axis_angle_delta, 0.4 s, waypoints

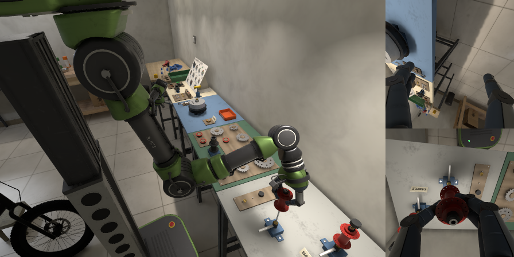R 479 -418 1036, 0 4 -100, 0 100 4, 16, tips 0 -17 145, 12 17 146, -12 16 146. L 377 610 955, 33 34 -88, -94 6 -33, 126, tips 0 75 145, 12 -74 147, -12 -74 147. Camera 61 -650 1620, 33 76 -56, 89 -44 -8

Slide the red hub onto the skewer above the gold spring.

right position: 0.0 0.0 -6.3; rotation: -0.41 -0.90 -0.12 0.2; gripper: 0.2; thumb: 0.0 1.1 -0.4; index: 0.0 -1.0 -0.4; middle: 0.0 -1.0 -0.4
left position: 0.0 0.0 0.0; rotation: 0.32 -0.95 -0.05 0.1
